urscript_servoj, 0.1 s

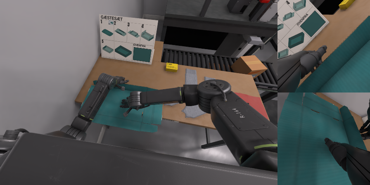R joints 64 5 -111 88 -135 53 -127, 376 95 813, -19 -20 -96, 63 72 -28, 27, tips 46 87 63, 21 120 82, 8 133 81, -21 114 83, -33 102 73. L joints 10 16 -15 95 12 -66 10, 523 192 837, -3 0 -100, -99 12 3, 0, tips 54 -80 67, 19 -68 88, 4 -70 93, -11 -66 89, -27 -87 86. Torso joints 819. Base. Head 8 59. Camera 118 10 1474, 51 7 -86, 14 -99 0
servoj([1.1170, 0.0951, -1.9448, 1.5275, -2.3561, 0.9264, -2.2160]) # right
rq_move(170) # right
set_thumb([0.046, 0.087, 0.063]) # right
set_index([0.021, 0.120, 0.082]) # right
set_middle([0.008, 0.133, 0.081]) # right
set_ring([-0.021, 0.114, 0.083]) # right
set_little([-0.033, 0.102, 0.073]) # right
servoj([0.1778, 0.2780, -0.2638, 1.6544, 0.2159, -1.1449, 0.1786]) # left
rq_move(255) # left
set_thumb([0.054, -0.080, 0.067]) # left
set_index([0.019, -0.068, 0.088]) # left
set_middle([0.004, -0.070, 0.093]) # left
set_ring([-0.011, -0.066, 0.089]) # left
set_little([-0.027, -0.087, 0.086]) # left
set_torso([0.819])
set_base([0.000, 0.000, 0.0000])
set_head([0.1449, 1.0270])

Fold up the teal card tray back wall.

servoj([1.1171, 0.0785, -1.9476, 1.4957, -2.3108, 0.9383, -2.2405]) # right
rq_move(176) # right
set_index([0.021, 0.120, 0.083]) # right
set_middle([0.003, 0.128, 0.086]) # right
set_ring([-0.020, 0.114, 0.083]) # right
set_little([-0.033, 0.103, 0.072]) # right
servoj([0.1295, 0.2886, -0.2589, 1.7048, 0.2096, -1.1463, 0.1883]) # left
set_thumb([0.054, -0.081, 0.067]) # left
set_middle([0.004, -0.071, 0.093]) # left
